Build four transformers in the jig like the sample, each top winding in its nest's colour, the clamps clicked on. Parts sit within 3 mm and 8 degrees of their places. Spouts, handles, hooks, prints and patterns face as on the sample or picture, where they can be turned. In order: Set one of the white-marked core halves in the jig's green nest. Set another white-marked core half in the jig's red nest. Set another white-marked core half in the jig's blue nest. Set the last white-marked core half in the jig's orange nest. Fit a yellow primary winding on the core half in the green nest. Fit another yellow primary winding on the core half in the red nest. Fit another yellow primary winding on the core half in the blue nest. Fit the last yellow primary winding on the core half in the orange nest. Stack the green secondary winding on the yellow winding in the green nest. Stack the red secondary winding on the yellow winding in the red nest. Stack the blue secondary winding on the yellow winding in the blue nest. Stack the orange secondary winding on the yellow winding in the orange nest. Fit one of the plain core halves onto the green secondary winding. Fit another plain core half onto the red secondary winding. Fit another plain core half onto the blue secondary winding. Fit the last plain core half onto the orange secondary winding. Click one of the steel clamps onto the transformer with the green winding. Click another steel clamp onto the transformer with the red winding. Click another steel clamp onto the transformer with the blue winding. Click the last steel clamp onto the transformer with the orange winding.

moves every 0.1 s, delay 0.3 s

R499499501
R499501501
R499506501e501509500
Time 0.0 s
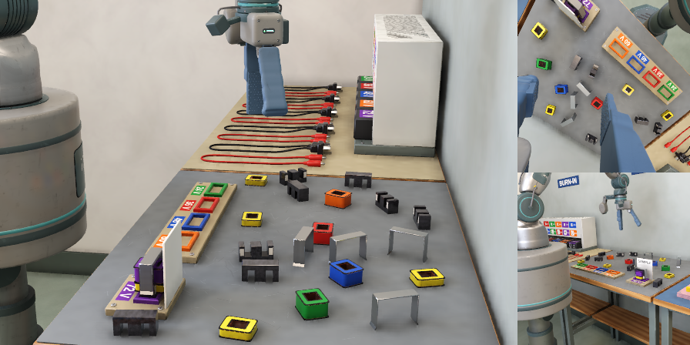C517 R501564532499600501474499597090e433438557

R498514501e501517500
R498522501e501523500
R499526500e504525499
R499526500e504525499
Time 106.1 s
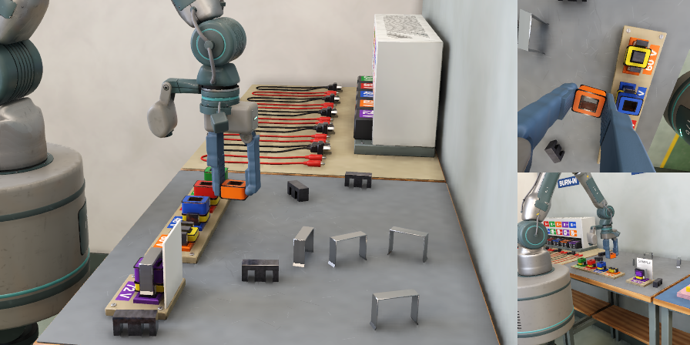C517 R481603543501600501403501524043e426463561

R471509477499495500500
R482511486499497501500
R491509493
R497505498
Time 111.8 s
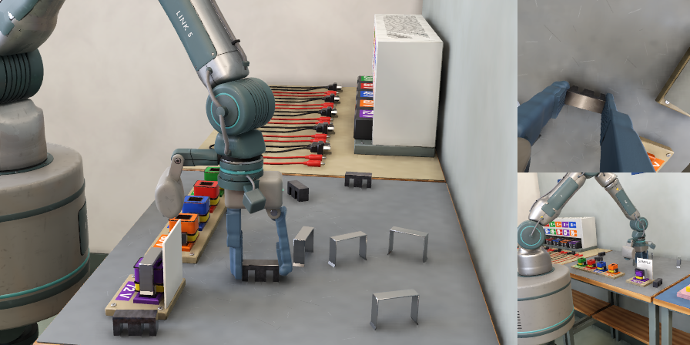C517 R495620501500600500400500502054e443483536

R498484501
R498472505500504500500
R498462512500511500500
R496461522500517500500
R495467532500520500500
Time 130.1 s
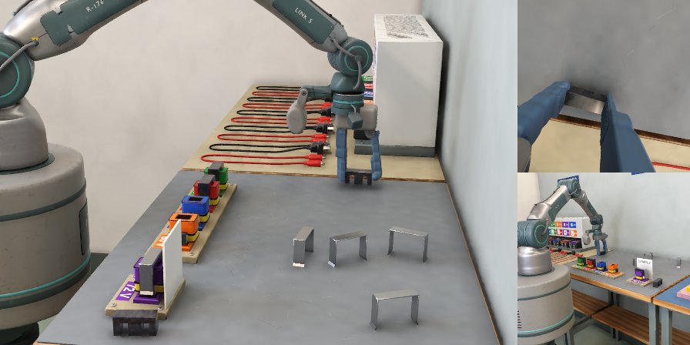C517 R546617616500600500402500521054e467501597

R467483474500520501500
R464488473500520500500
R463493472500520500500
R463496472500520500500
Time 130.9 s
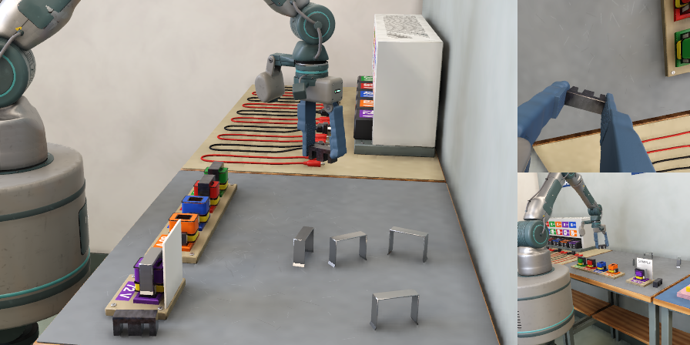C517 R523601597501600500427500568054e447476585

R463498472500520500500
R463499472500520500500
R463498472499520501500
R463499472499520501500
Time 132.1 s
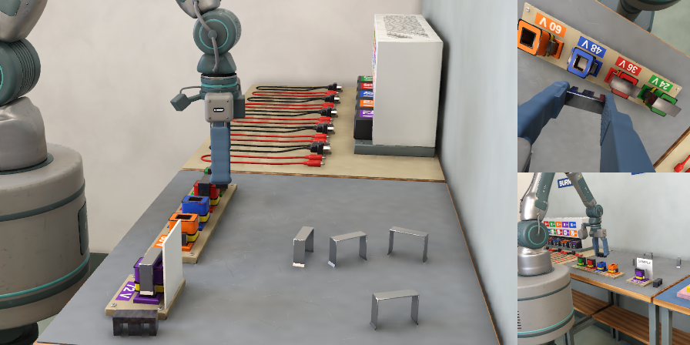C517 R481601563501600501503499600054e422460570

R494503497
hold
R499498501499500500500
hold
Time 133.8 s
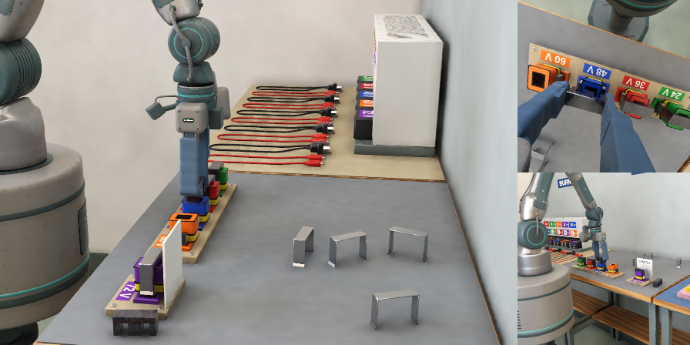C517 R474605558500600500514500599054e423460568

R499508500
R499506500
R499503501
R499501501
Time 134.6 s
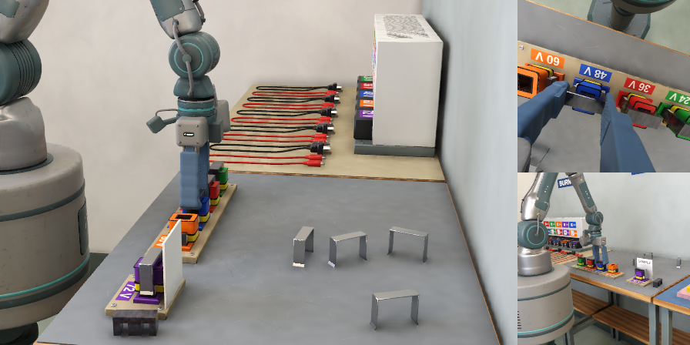C517 R474610558500600499514501599054e427463567

hold
hold
R499497501
R499496502
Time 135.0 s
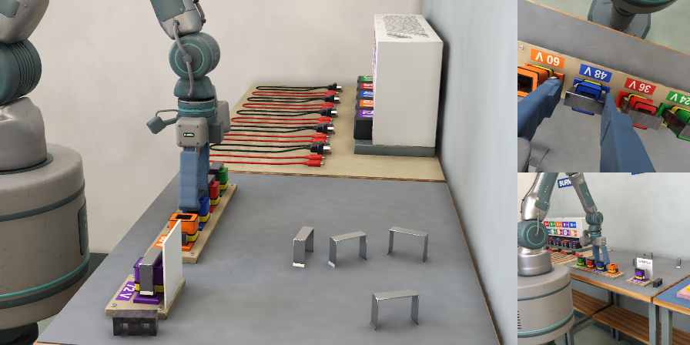C517 R474610558499600499514501599064e428463567

R499491503
R499484502
R499471499500502500500
R498456496500505500500
R498449488500510500504
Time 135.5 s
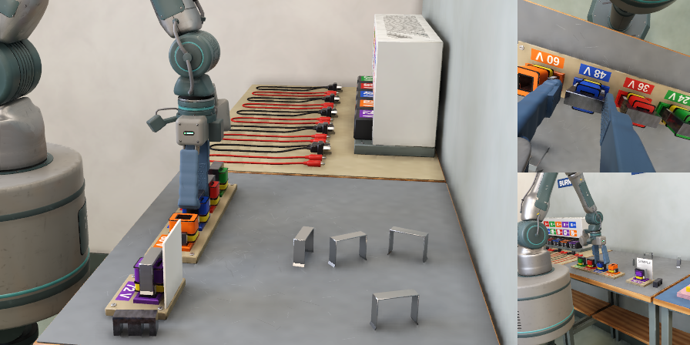C517 R474608559500600500514501599064e425461568

R497450476500515500500
R497460462500518500500
R497472451500519500500
R496484445500519500500
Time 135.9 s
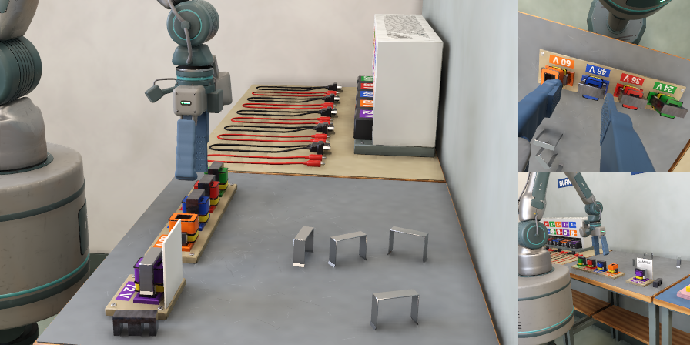C517 R474591555500600500523500597068e410456569

R495493442500519500500
R495497441500519500500
R495499440499519501500
R495500440499519501500
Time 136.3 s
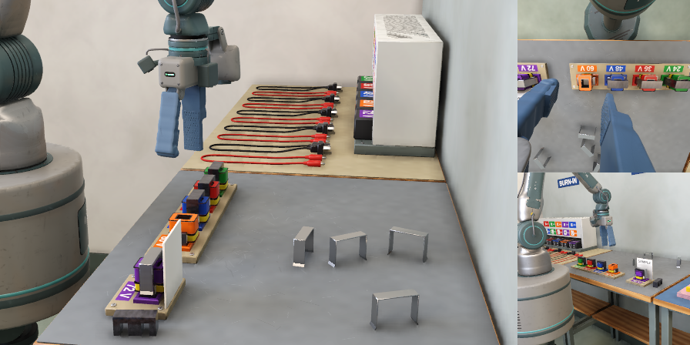C517 R473582539500600500544500590068e406455566

R495500440499519500500
R495500441499519500500
R495500441499519500500
R495500441499519500500
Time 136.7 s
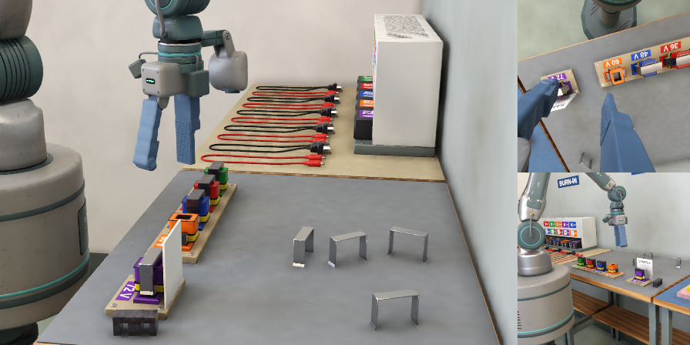C517 R472581515500600501566499575068e410457557

R495500440499519500500
R495499440498518500500
R495500441499518500500
R496509447499519500500
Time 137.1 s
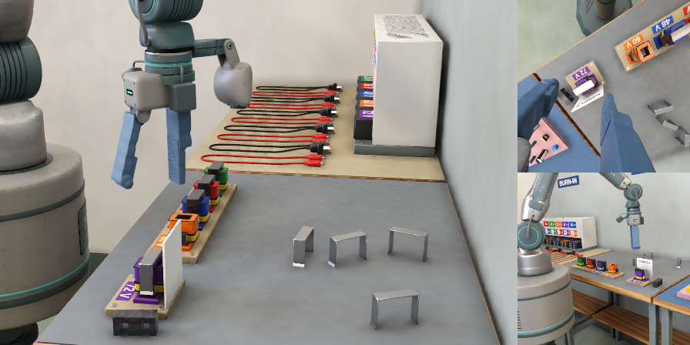C517 R471581492500600501583499556068e414462545

R496527458499519500500
R497543473499518500500
R498552485499518500500
R499551493499516500500
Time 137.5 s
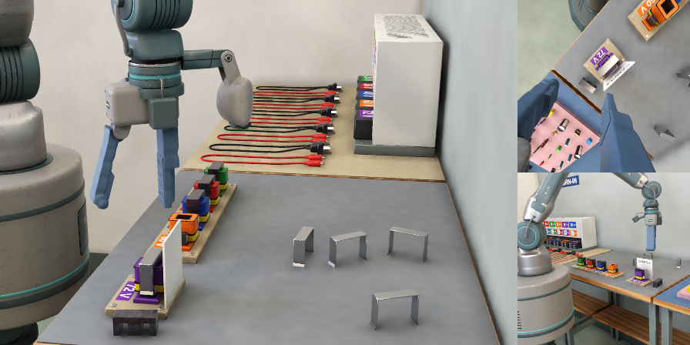C517 R470583467500600501596499529068e419471529

R499546498499513500500
R499534500499509499500
R499521501
R499510500
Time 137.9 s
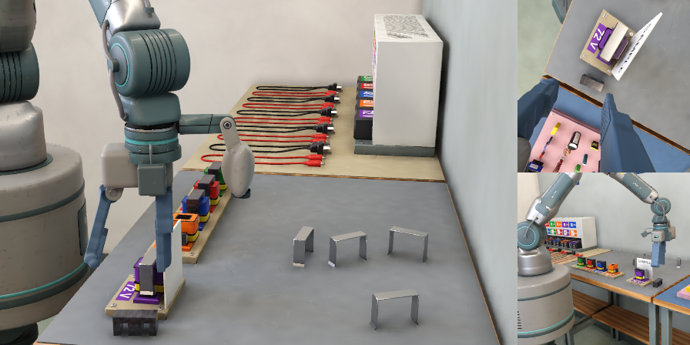C517 R470603460500600501600500506068e425480519

R499503501499500500500
hold
hold
hold
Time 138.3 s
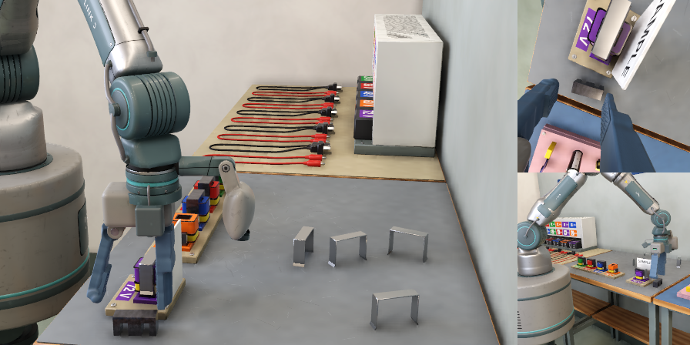C517 R470612460500600500600500500068e427483517

hold
hold
R499499501
hold
R499499502
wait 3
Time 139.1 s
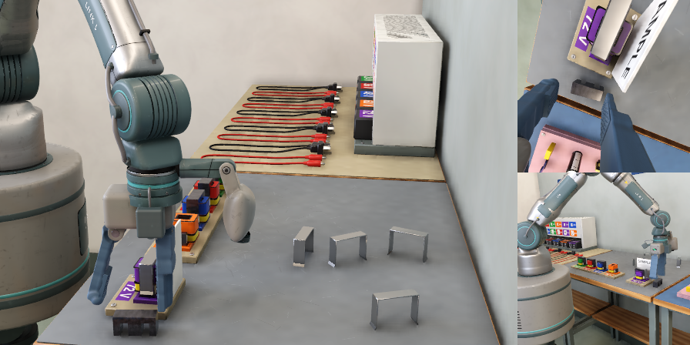C517 R470612460500600500600500500068e427483517

R498508502
R497517503
R498521503
R499516501500500500489
R498509500
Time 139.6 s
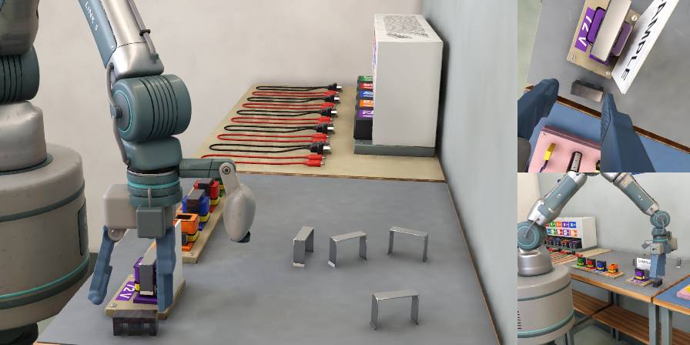C517 R469614461500600500600500500068e428484516

R497503500
hold
R498498501
hold
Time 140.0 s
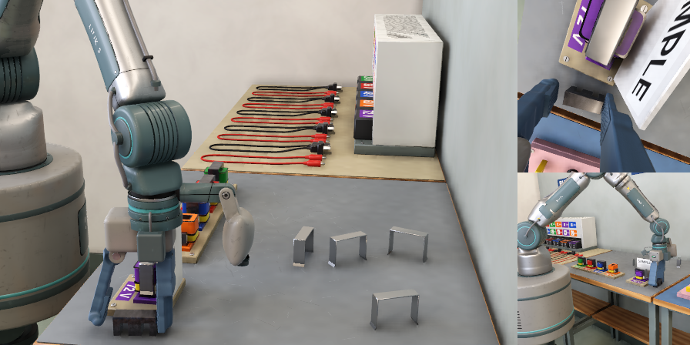C517 R469620461500600500600500500064e429487514

R499498501500500500473
hold
hold
hold
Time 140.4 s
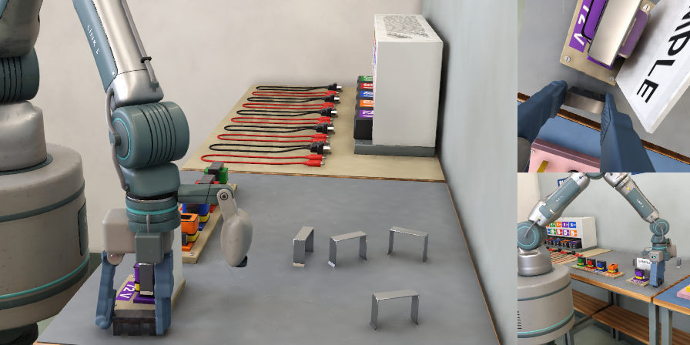C517 R469620461500600500600500500057e429487514

R499494500
R499486500
R499471500
R498456501
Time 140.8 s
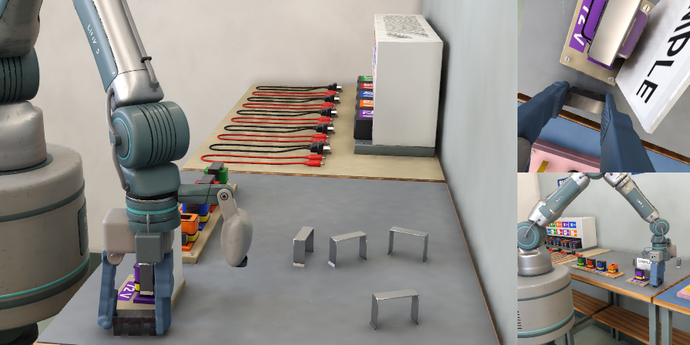C517 R469620461500600500600500500054e429487515

R498446502500496500500
R499443503500490500500
R499443505500485500500
R499443508500482500500
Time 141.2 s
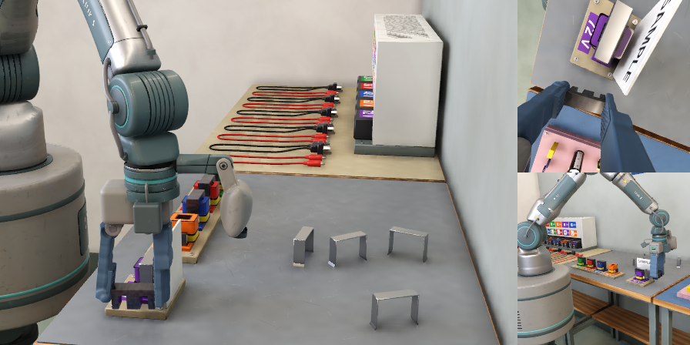C517 R469605461500600500600500502054e424479520

R499446515500481500500
R500451524501480501500
R501463536501480501500
R501479547500480501500
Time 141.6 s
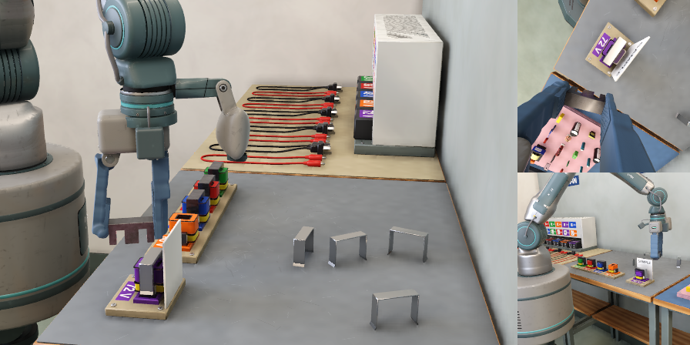C517 R469583464501600499597499525054e418470530

R501492554500481500500
R501498556501480500500
R502499555501480500500
R502499556501480500500
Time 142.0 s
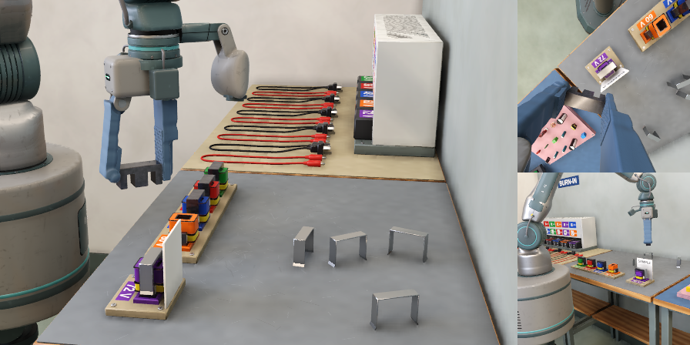C517 R469573478500600499588500548054e414464540

R502498557500481500500
R501498557501481500500
R501501555501481500500
R502506554501480500500
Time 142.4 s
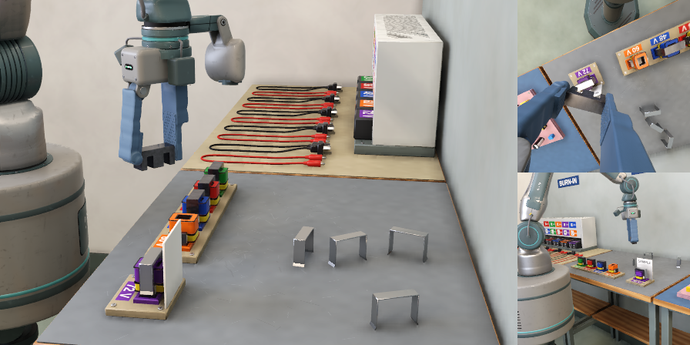C517 R470573503500600499569501572054e408457555

R502516550501480500500
R501529544501480500500
R501540533501481500500
R501547523500481500500
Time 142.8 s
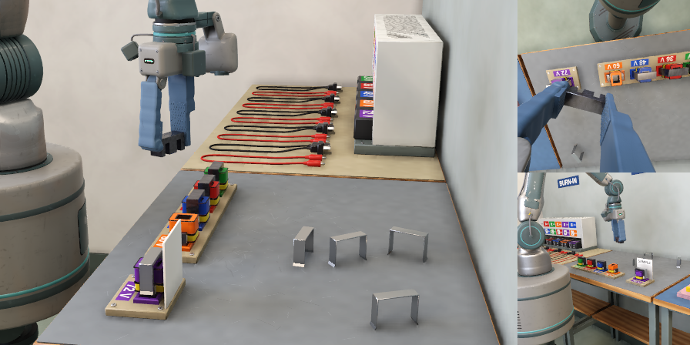C517 R471575522500600499550501587054e404455562

R500546514500483500500
R499540507500486499500
R498530503500491499500
R498519502
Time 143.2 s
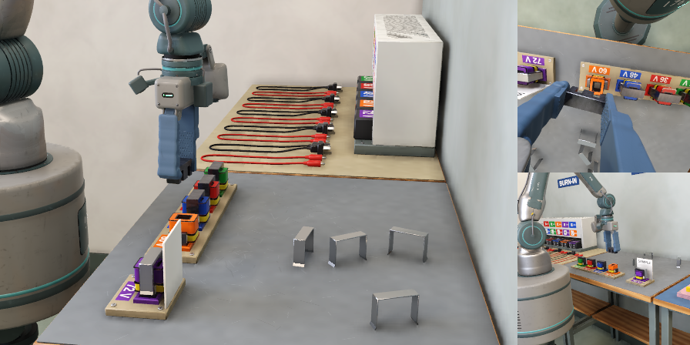C517 R471591534499600500525501597054e411457563

R499510502500499500500
hold
hold
hold
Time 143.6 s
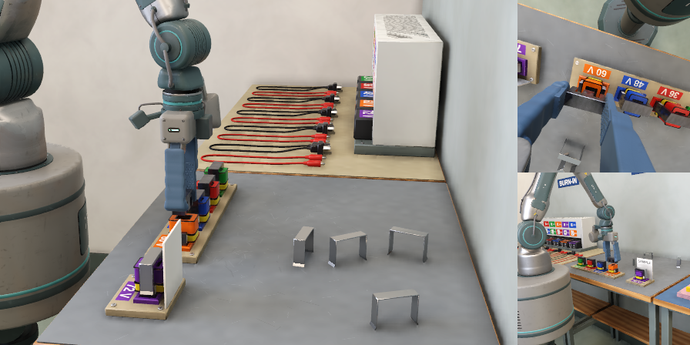C517 R471603536500600500514500599054e421461559

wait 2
R499501501
R499505501
R499508501
R499510501
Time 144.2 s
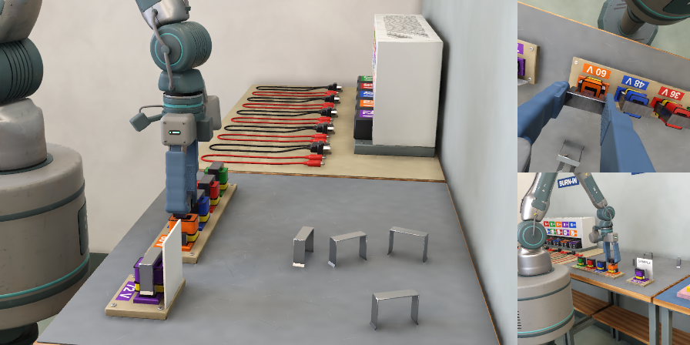C517 R471604536500600500514500599054e421461558

R499510501
R498509501
R499505500
R499503500
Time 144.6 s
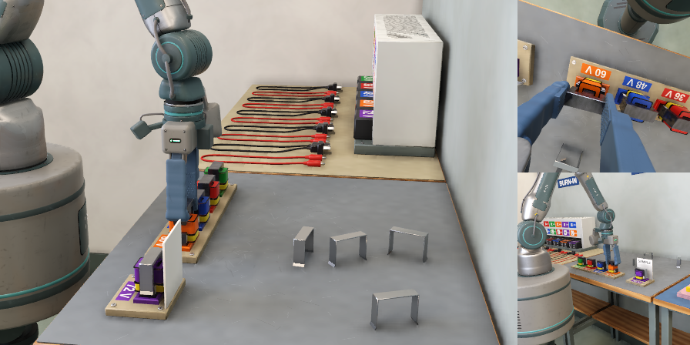C517 R471608536500600500514500599054e425463557

hold
hold
hold
R499499501500500500510
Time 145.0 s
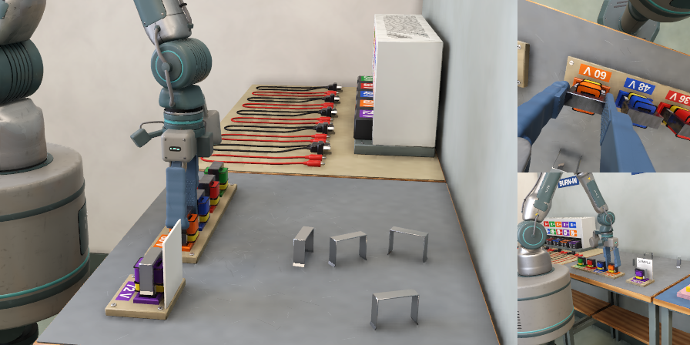C517 R471610536500600500514500599054e426464556

hold
hold
hold
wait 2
R499498501
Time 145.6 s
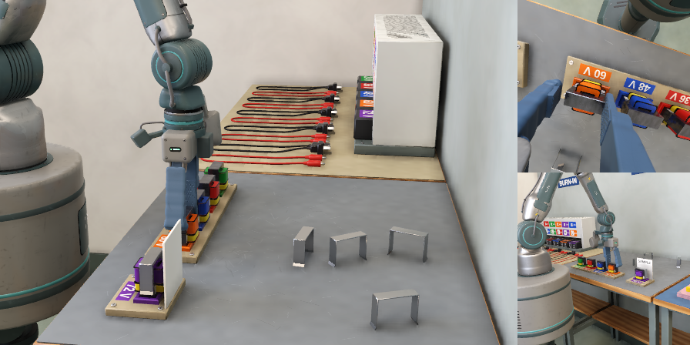C517 R471610536500600500514500599064e426464556

R499497502
R499491502
R499483502500499500500
R502474497500495499500
R508469491500489499500
R514472483500483500510
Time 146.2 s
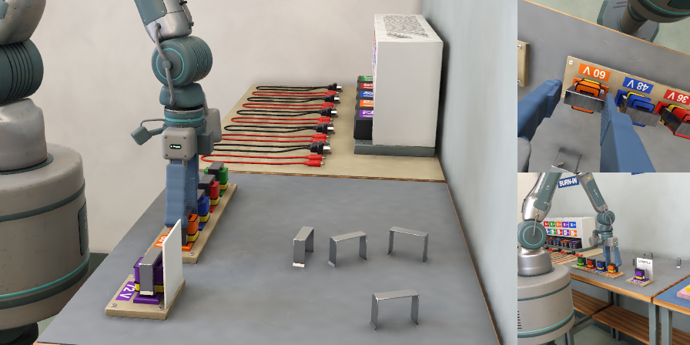C517 R471608536500600500514500599064e425463557

R520481478499480501500
R524491474499480501500
R525496473499480500500
R524498472500480500500
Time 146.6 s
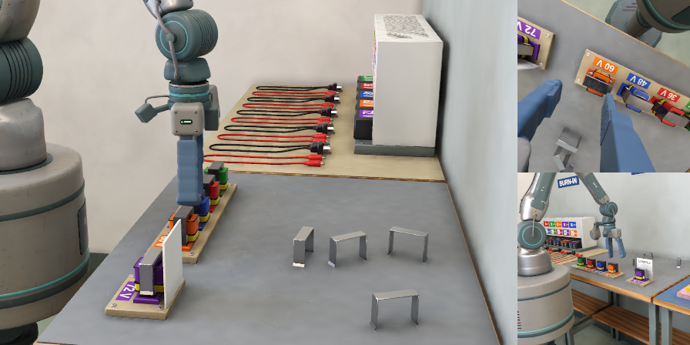C517 R477597531500600500493500600072e420461558

R524498473500479500500
R525499473499479500500
R525499473499480499500
R525499473499480499500
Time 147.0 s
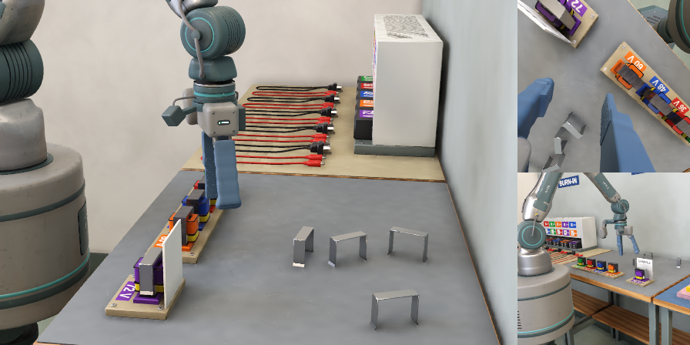C517 R486596521500600501469499595074e425464553

R524498472499480500500
R524498473499479500500
R525498473499480500500
R525499473499480499500
